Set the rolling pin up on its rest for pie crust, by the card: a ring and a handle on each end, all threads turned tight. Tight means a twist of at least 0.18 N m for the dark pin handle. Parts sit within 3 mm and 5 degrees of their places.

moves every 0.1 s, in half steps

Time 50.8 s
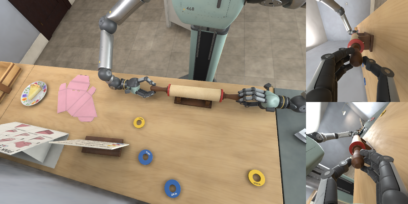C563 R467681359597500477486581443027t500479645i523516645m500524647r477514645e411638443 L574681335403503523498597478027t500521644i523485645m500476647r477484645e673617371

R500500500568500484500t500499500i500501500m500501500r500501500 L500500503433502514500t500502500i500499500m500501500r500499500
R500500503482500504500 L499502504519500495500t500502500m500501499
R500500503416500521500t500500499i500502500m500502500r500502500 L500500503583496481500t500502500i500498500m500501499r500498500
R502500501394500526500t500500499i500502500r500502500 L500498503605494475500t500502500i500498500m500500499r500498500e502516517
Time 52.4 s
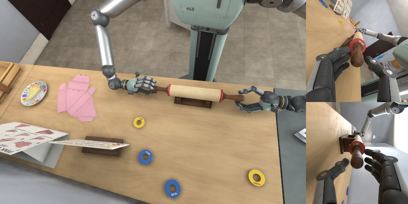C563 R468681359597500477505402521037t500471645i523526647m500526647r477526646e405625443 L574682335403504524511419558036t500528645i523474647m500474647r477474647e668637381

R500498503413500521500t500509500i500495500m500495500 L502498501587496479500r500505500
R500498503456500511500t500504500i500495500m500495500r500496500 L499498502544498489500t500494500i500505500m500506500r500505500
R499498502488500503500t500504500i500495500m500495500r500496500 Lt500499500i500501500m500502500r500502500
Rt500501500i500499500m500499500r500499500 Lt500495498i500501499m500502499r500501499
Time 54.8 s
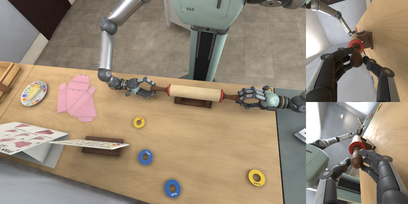C563 R467681359597500477488586450029t500477645i523515645m500523647r477516645e411639443 L574682335403504523497595470029t500522645i523483645m500476647r477483645e673615370

R500500503395500525500i500502500m500502500r500502500 L500498503605496475500t500502500i500498500m500499500r500498500
R500498503392500525500t500497499i500505500m500505500r500505500 L499498502609494473500t500505500i500495500m500496500r500495500e499524517
R500498503391498527500t500494500i500510501r500508501 L499498502609496473500t500506500i500492501m500494500r500492501
R499498502391498527500m500502499r500508501 L500498503608496475500i500492501m500496500
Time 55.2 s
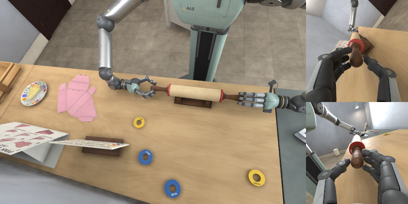C563 R467681359597500478478509403037t500473645i523522646m500528647r477522645e409634443 L574682335403504523517580557038t500527645i523477646m500471646r477477646e673620374

R502500501392500525500t500497500i500507501r500506501 L502498501608496475500m500499500r500495501
R502498501395500525500t500499500 L500498503605496475500m500502500r500497501
R500498503392500525500r500502501 L500496503608496475500i500498500
R499498502391500527500e488476499 L500498503608496475500
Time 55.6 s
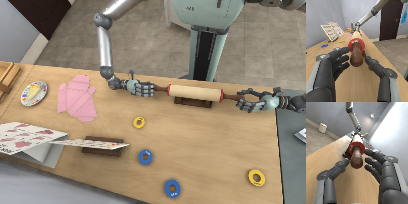C563 R468681359597500477483433428039t500471645i523527646m500527646r477527646e407630444 L574681335403504523524510597039t500529645i523473646m500472646r477474647e671628378

R500500503391500527500i500501500 L500498500608496475500r500499500e490530510
R499498502392500525500 L500498503608496475500
R500498503392498525500 L500498503609496473500
R500498503394500526500t500503500i500497500m500498500r500497500 L500498503606496474500t500497500i500502500m500503500r500503500
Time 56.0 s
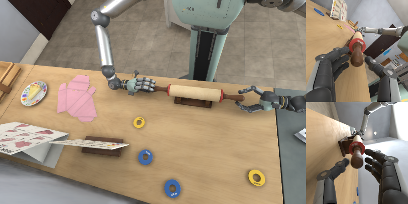C563 R467681359597500477501400501039t500471645i523527646m500527646r477527647e405626443 L574681335403504524515433572039t500529645i523473646m500473646r477473647e669635381

R500498503392500525500t500504500i500495500m500496500r500495500 L499498502606496474500t500496500i500504500m500505500r500505500
R500498503413500521500t500504500m500496500r500495500 L500498503587496479500t500496500r500505500e488524506
R500498500456500511500t500504500i500495500m500496500r500495500 L500500503544498489500t500496500i500504500m500505500r500505500
R500500500488500503500t500504500i500495500m500496500r500495500 Lt500496500i500504500m500505500r500505500
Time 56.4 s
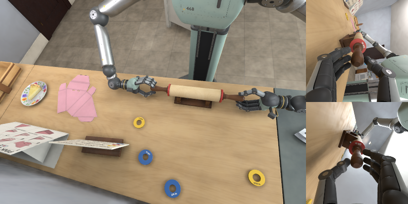C563 R467681359597500477512414549030t500475645i523521646m500523646r477521647e405623443 L574682335403504524504405531029t500525645i523477646m500478646r477479647e666640383

R500500503t500504500m500496500 L500498500500500500500t500501500i500504500
Rt500501500i500501500m500500501r500499500 Lt500500501i500501500m500499500r500501500
Rt500504498i500499499m500498499r500499499 Lt500496499m500502499r500501499
R500498503521500496500t500508497i500497499m500496499r500497499 L500498503478500506500t500491498i500501500m500504499r500503499
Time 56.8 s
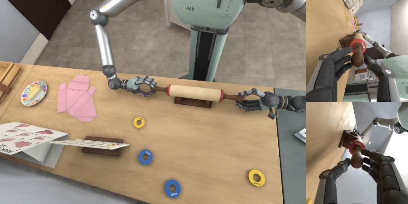C563 R467681359597500477512413547028t500477644i523519646m500522647r477519646e405624443 L574681335403504523504406533028t500525645i523479646m500479646r477482646e666640383

R500498503562500485500t500510497i500496499m500495498r500496499 L500498503437502517500t500488496i500503499m500506498r500504498
R500500503597500476500i500496499m500494498r500496499 L500500503404504522500t500490497r500503499
R502500501606500474500m500493498r500497499 L500500503393504524500t500490497i500504499m500508498r500503499
R500498500605500475500i500498500m500491498 L500500503392504525500t500491497r500502500e515462484
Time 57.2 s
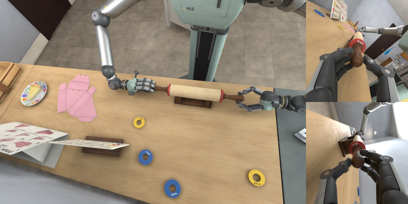C563 R468681359597500477498401489026t500480644i523516645m500523647r477515645e406627444 L574681335403504523517442580026t500522644i523482645m500478646r477485645e669635381

R499498502607500476500i500498500m500490498r500498500 L502500501392506525500m500509498
R500498503608500475500 L502500501392506525500r500501500
R500498503608502475500t500508498e503514502 L499498502392504525500r500501500
R500498500608502475500 L500498503392504525500
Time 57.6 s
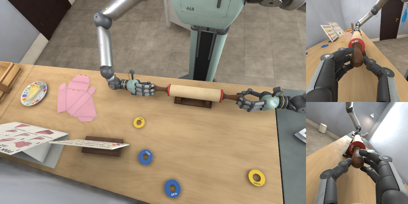C563 R467681359597501477480450415026t500479644i523514645m500523647r477513645e407630444 L574681335403504523523532592026t500522644i523484645m500478647r477486645e672627378

R500498500608500475500i500499500r500499500 L500498503392504525500
R502498501606500474500 L499498502394506526500
R502498501606502474500 L500498500392506525500
R500500503608502475500t500507498i500501500m500492498r500501500 L499498502392504525500
